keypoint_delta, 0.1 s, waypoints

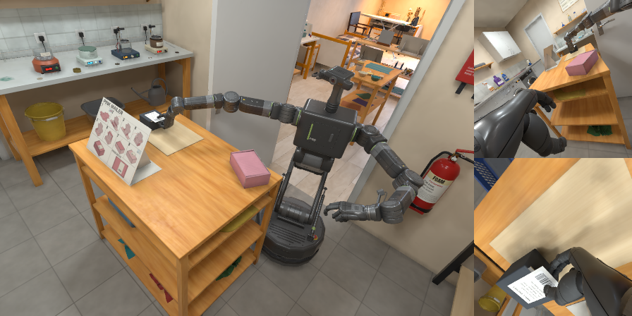R -380 876 1465, -84 32 44, 28 95 -15, 22, tips 15 28 125, 24 65 125, 7 65 126, -10 40 66, -21 39 60. L 514 845 765, -28 93 25, 91 34 -23, 59, tips 16 -10 124, 23 -84 125, 6 -84 125, -10 -40 66, -21 -39 60. Base. Camera 1807, 7 60 79, 99 -11 0

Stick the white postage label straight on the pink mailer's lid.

R500500500504516497495486502t500509500i500491500m500491500r500499500l500500499 L501500501501502497493498499t500500500i501500500m500501500r500500500l500500499 B500500500
